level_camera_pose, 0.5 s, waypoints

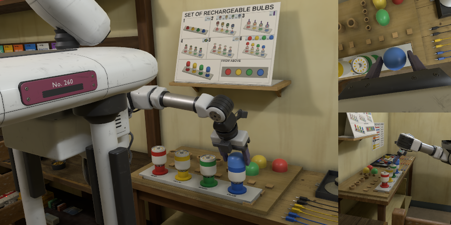R 196 432 1072, 27 88 38, 81 1 -58, 68. Base. Camera 1378, -2 23 97, 100 6 0
R549608518527588538581501442068 B500500500

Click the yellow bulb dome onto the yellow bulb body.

R549597519527588538581500442071
